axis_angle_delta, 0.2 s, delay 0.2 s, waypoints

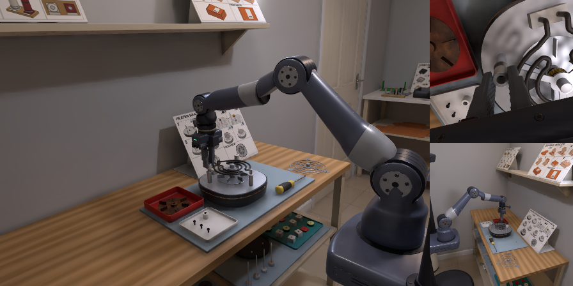R 654 82 148, 1 0 -100, -1 -100 0, 19. Base. Camera -108 803 571, 67 -67 -31, -72 -69 -5

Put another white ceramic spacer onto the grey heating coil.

position: 0.0 0.0 -1.0; rotation: 0.49 -0.87 -0.09 0.1; gripper: 0.0
base: 0.0 0.0 0.0
